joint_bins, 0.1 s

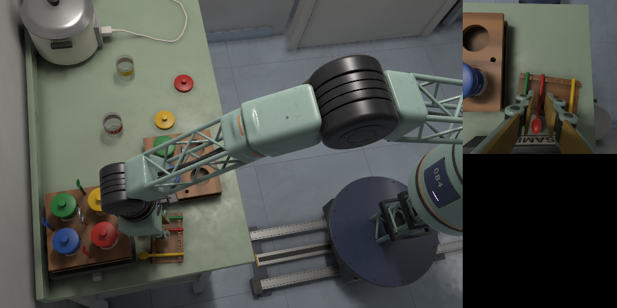R joints 2 65 65 1 61 5, 955 -19 62, -21 3 -98, 14 99 0, 21. Torso joints 257. Camera 966 273 1267, -18 -36 -92, -97 20 12

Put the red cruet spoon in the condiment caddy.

128 130 127 128 127 128 30 128
